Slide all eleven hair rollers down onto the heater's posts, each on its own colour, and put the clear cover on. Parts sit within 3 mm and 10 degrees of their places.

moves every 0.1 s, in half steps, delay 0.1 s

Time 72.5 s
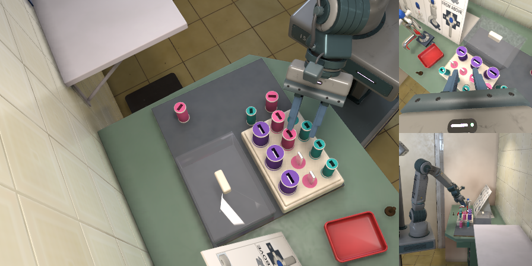C565 R527675328474581448410499544033e557581431

R399506542500534500500
R399514542500534500500
R400518543500534500500
R401520542500536500500
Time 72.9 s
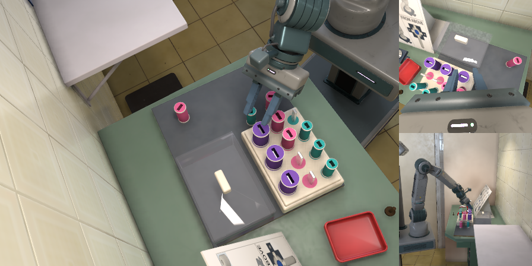C565 R505677337462581456424500565033e558580430

R402520544502536501500
R403522543503534499500
R402526544501534498500
R405532544500534500500
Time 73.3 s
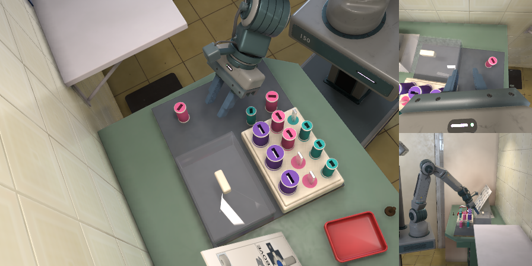C565 R481682348452582469446500584033e549583426

R411536541502534501500
R425540536502534501500e440526485
R439540529500534500500
R458534522500530500500
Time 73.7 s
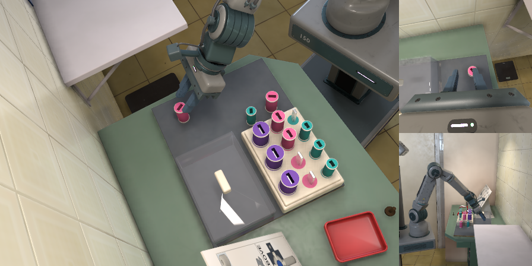C565 R465689355446582481466500594033e539587423

R477526513502520501500
R489516505502512501500
R496506502
hold
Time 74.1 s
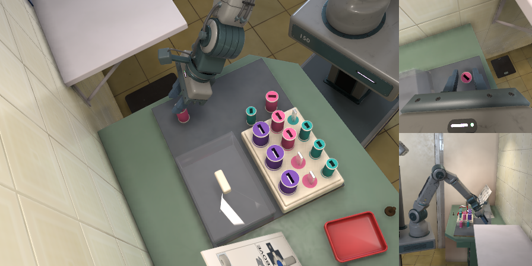C565 R460694358444582489479499598033e532590420

hold
hold
R500504500499500502511
R500508500
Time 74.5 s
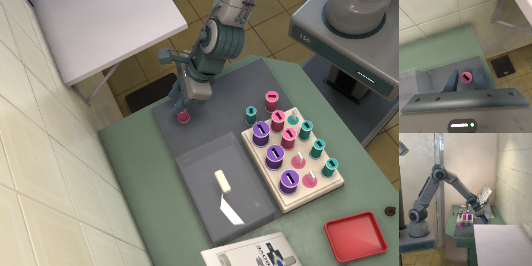C565 R460694358444582489479499598033e532590420

R500512500
R500518500
R500528500
R501536498
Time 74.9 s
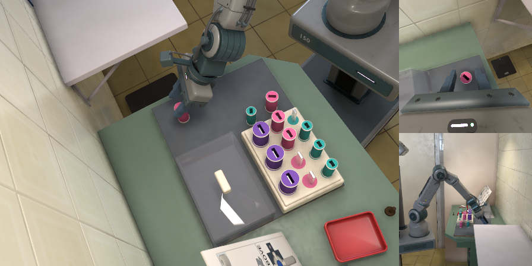C565 R460698358443581488479499598044e531591419

R500532500
R500522500
R502512501
hold
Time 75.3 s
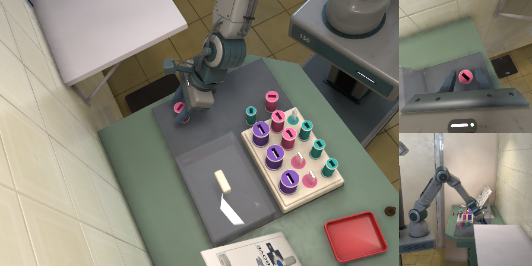C565 R460704358443581488479500598044e527594417

R500500500
hold
R500500500500500500460
R500500500500500500460
R500500500500500500471
